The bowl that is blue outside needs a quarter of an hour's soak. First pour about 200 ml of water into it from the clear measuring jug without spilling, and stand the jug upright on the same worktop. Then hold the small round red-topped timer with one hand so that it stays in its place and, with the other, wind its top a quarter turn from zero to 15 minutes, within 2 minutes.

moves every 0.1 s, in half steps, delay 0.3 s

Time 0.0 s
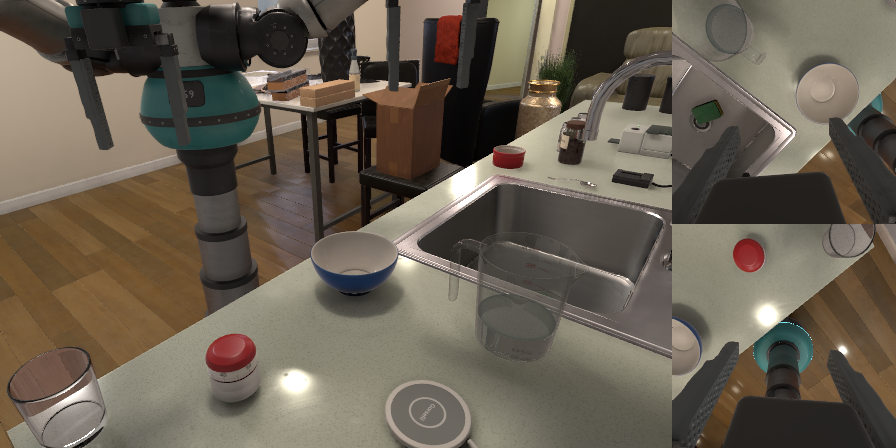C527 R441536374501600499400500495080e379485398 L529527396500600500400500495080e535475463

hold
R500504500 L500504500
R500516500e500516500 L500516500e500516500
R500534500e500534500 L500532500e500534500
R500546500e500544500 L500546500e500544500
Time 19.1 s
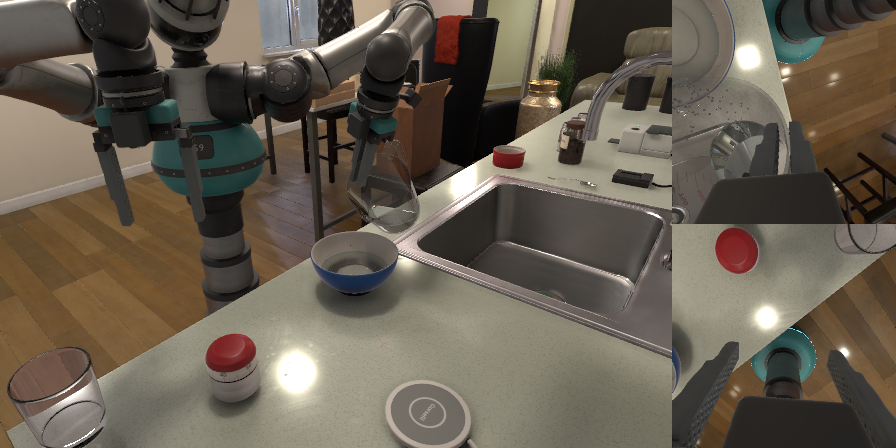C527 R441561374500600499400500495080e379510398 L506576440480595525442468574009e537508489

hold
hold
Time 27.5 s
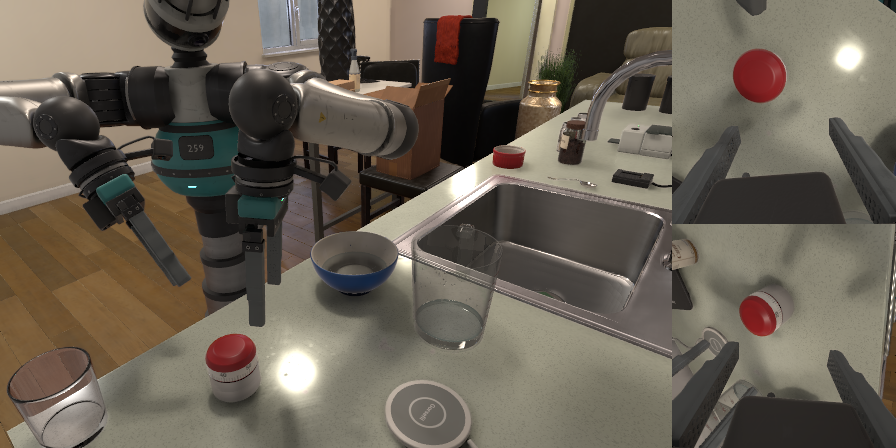C527 R445580367552581474461550577080e350528402 L471583357493600496512505599080e518544413

R504518495510522476500 L492500494501502498500
R505518493510522476500
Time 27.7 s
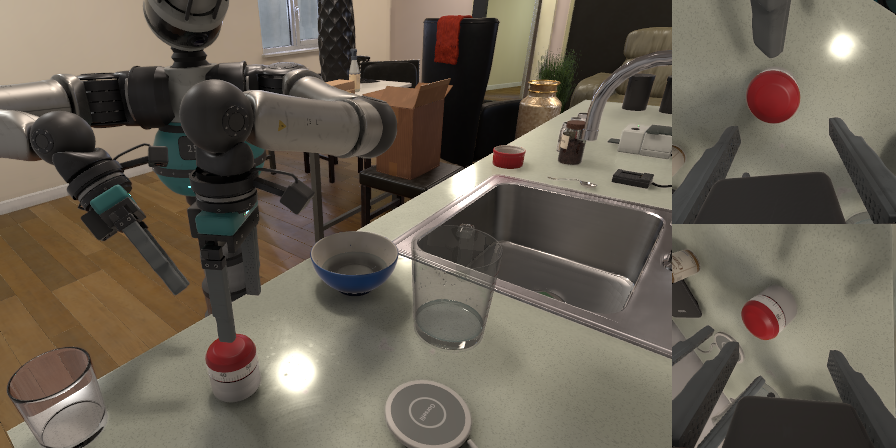C527 R446582366557577472473550582080e348531403 L464585354498600499519501598080e509541407

R503518493511522474500e485528511
R503516493511520474500e484534513
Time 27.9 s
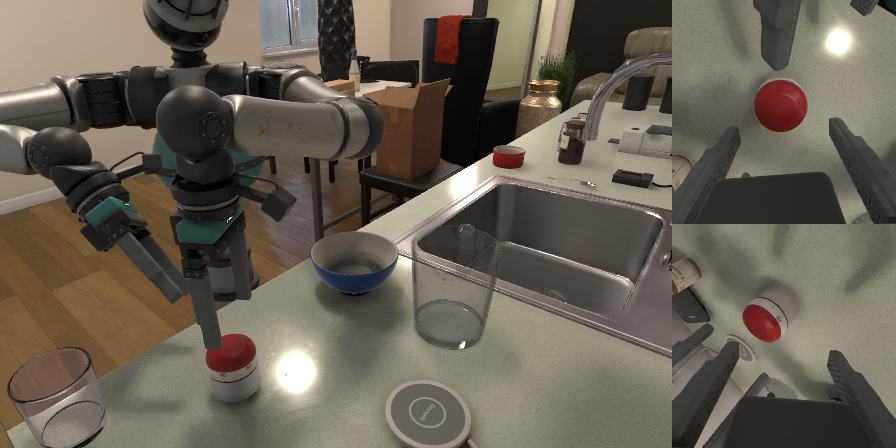C527 R446584365562572470485549586080e345535404 L462585353500600500521500598080e504541405

R503516493513520475500e486542513
R503518493514518473500e487542514
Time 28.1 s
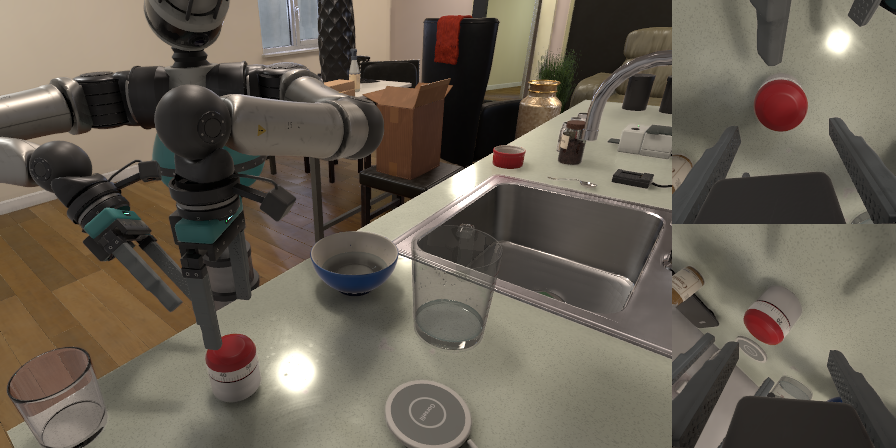C527 R447586364566567468496546589080e343539405 L462585353500600500521500598080e504541404

R503518493514516473500
R502516494516516472500
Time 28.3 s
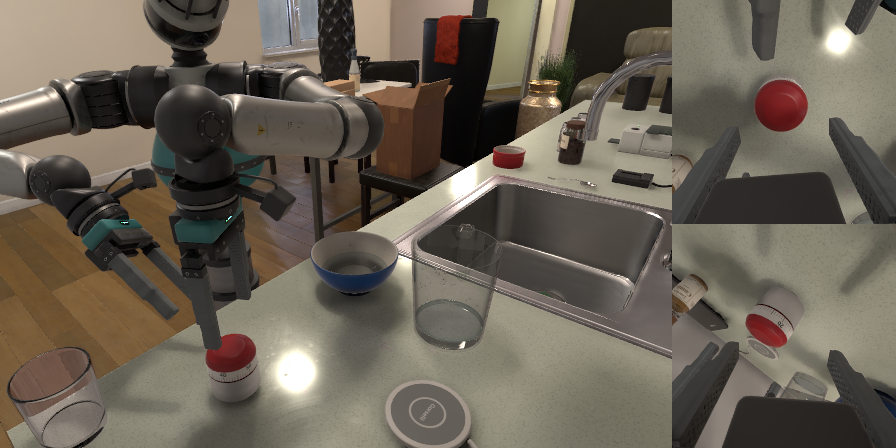C527 R447588364570562465507542590080e342542406 L462585353500600500521500598080e504541404

R502516494516516472500
R501518492516514472500
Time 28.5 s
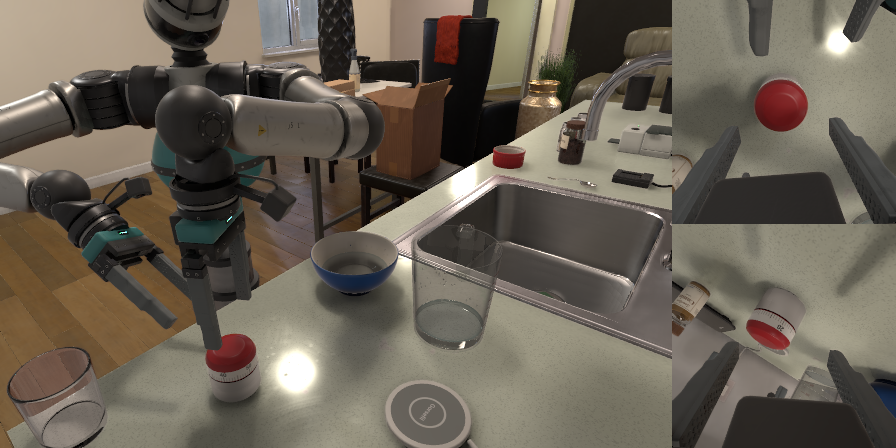C527 R447591363575555463520534592080e340549409 L462585353500600500521500598080e504541405

R503516493516514472500
R503516493516514472500
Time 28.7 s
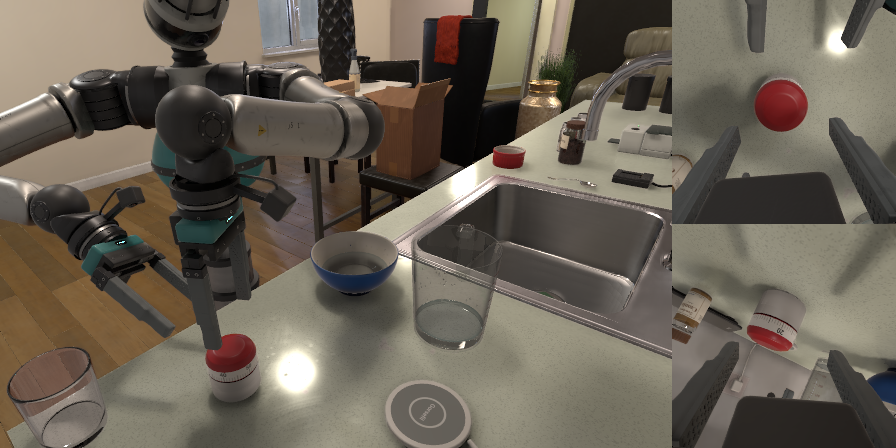C527 R448592362577551463526528592080e339551410 L462585353500600500521500598080e504541405

R502516494515514474500
R501514494513512479500
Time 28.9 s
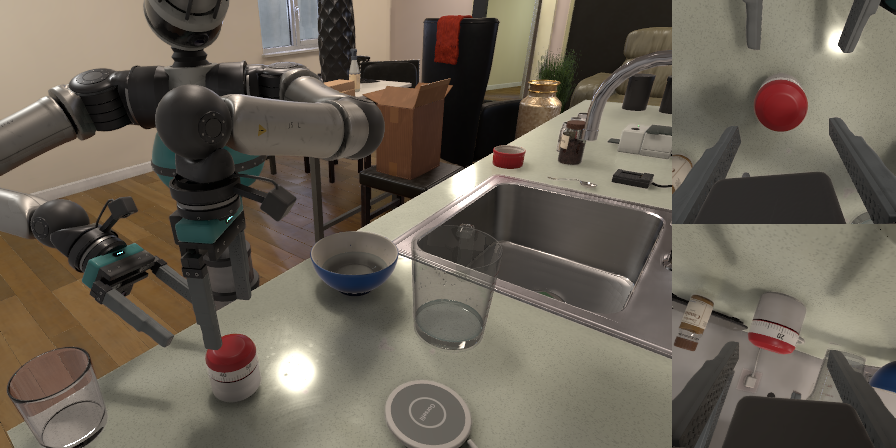C527 R448594361581545461534519592080e338556412 L462585353500600500521500598080e504541405

R500510496509510484500
R501504498505506489500
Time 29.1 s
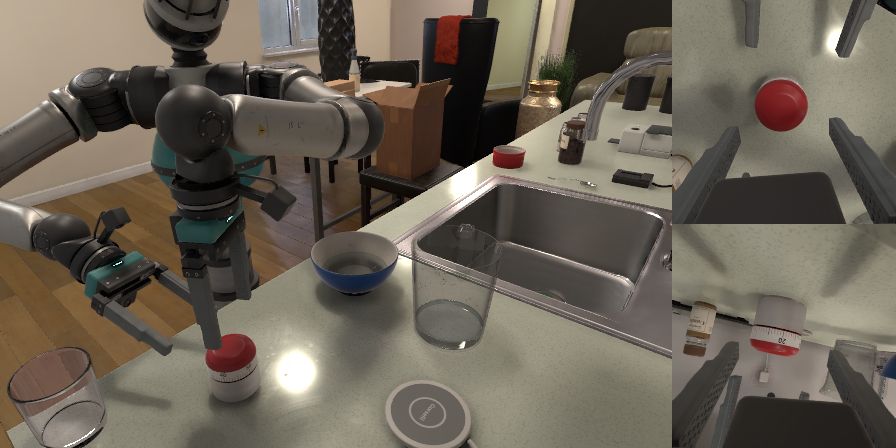C527 R448596361583539460540510591080e338562414 L462585353500600500521500598080e504541405

hold
R500500500500500500500
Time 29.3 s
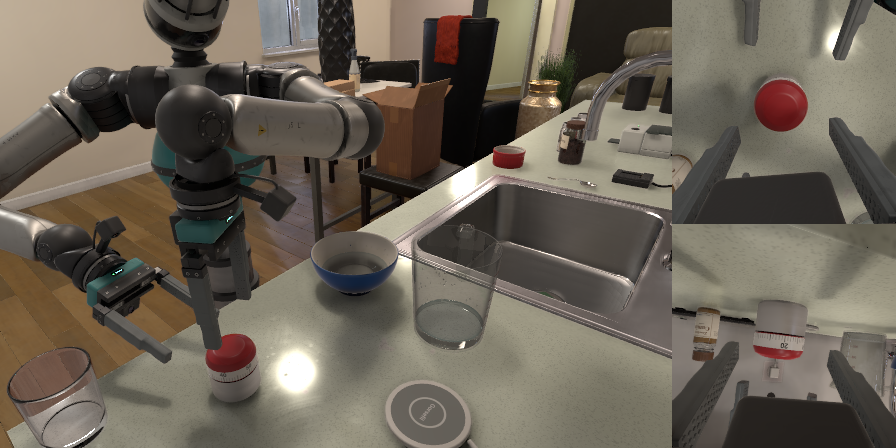C527 R448597360584535458544503590080e338566416 L462585353500600500521500598080e504541405

hold
R503502499
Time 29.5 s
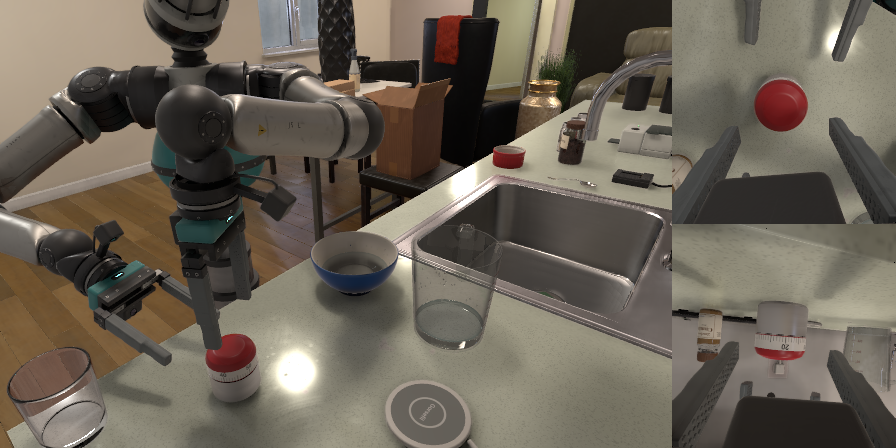C527 R448597360584532457546500589080e339569418 L462585353500600500521500598080e504541405

R515508491
R528514481
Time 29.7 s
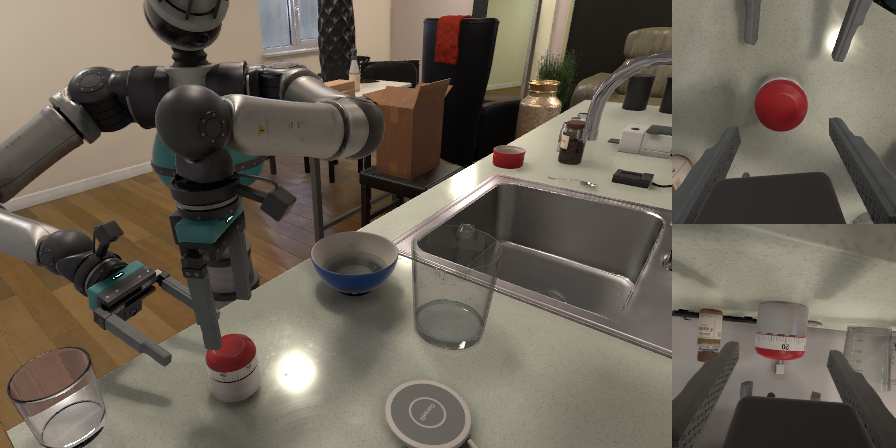C527 R448597360584533457546500589080e339569418 L462585353500600500521500598080e504541405

R537520479
R540524478
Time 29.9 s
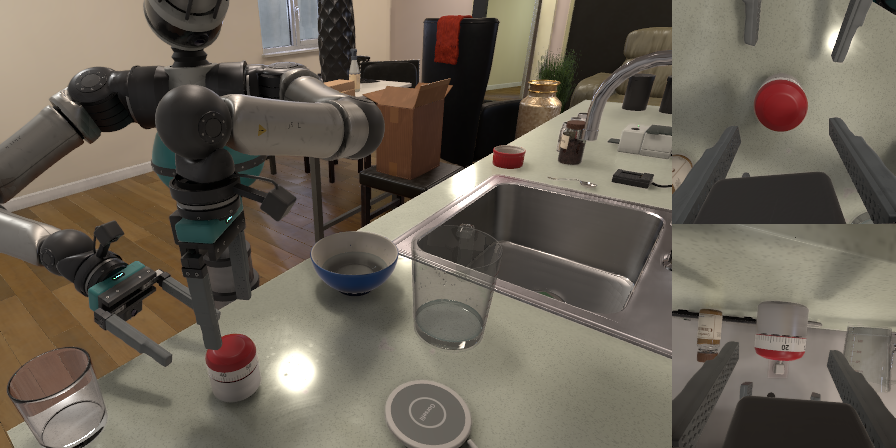C527 R448598360584533457546500589080e339569418 L462585353500600500521500598080e504541405

R540524478
R540522478
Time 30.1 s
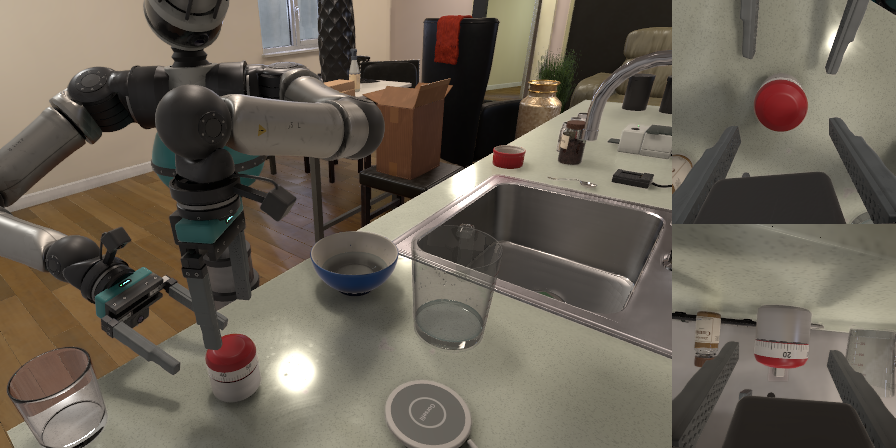C527 R453600357584533457546500589080e344571415 L462585353500600500521500598080e504541405

R533518484
R524514489
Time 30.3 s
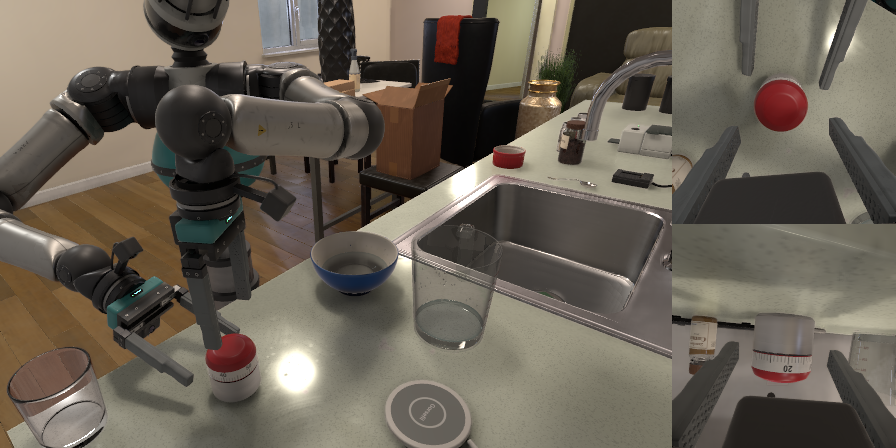C527 R456602355584533457546500589080e346572414 L462585353500600500521500598080e504541405

R520512489
R517510490
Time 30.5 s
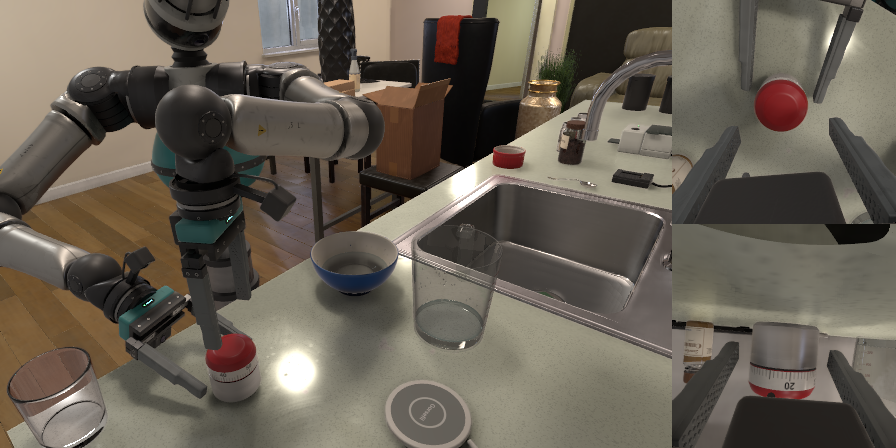C527 R461605352584533457546500589080e351574411 L462585353500600500521500598080e504541405

R511506494
hold
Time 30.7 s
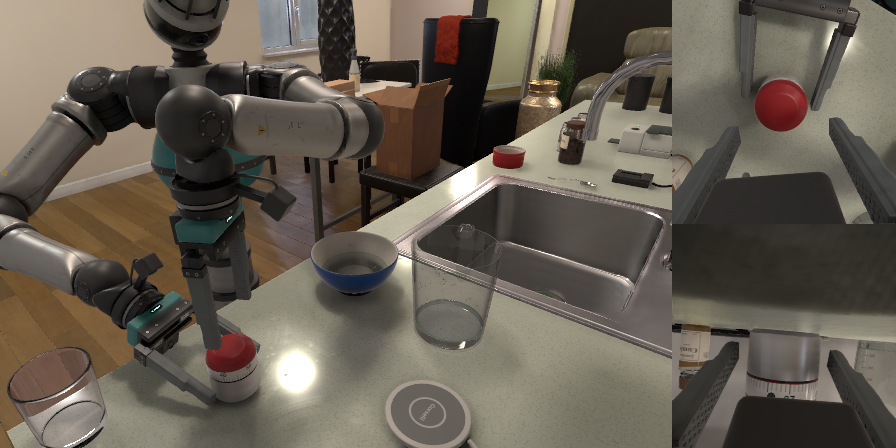C527 R464606351584533457546500589080e355575410 L462585353500600500521500598080e504541405

hold
R499500502500500500460
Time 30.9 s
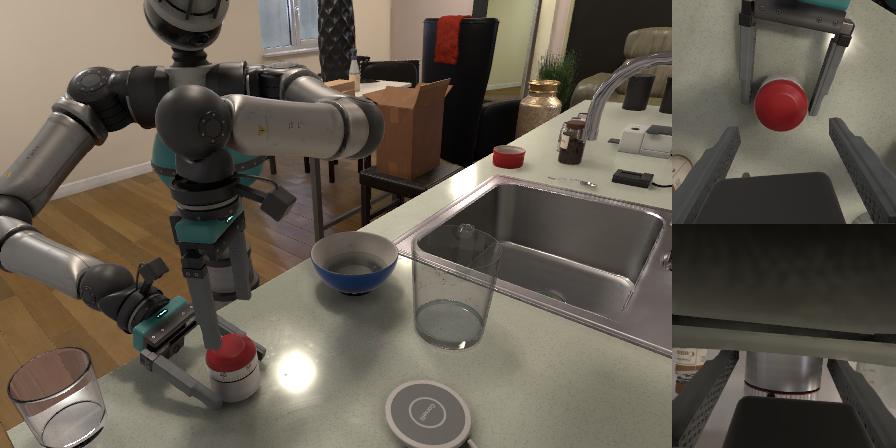C527 R465607350584533457546500589080e356575409 L462585353500600500521500598080e504541405

R500500500500500500460
R500500500500500500460
